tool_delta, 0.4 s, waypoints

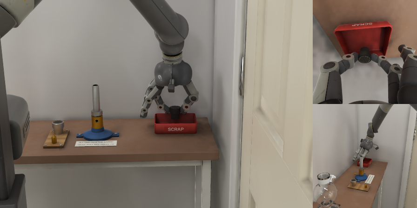R 51 506 1537, 5 94 32, -99 0 15, 29, tips 0 -28 176, 30 95 176, 0 25 178, -30 94 176. Camera 570, 0 31 95, 100 1 0

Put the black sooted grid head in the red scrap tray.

R507500522500500500485t500504499i500500500m500494498r500501500
